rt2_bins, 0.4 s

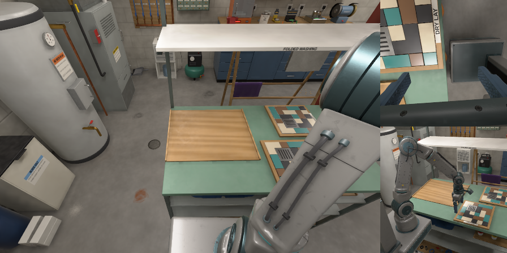R 302 -288 162, 0 0 -100, -100 -4 0, 110. Base. Camera 4 151 717, 69 1 -72, 2 -100 0

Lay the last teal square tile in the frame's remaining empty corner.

0 124 127 133 128 128 128 0 128 128 128
